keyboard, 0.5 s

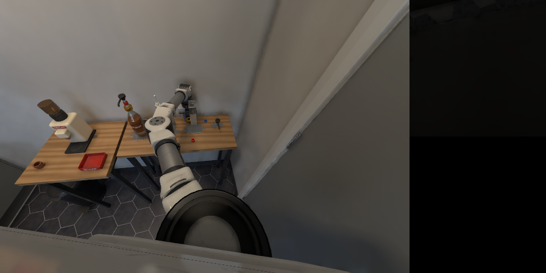R -109 661 663, 0 100 0, 99 0 13, 37. Base. Camera 677, 0 79 61, 100 0 0

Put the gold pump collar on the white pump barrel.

> r41 x9
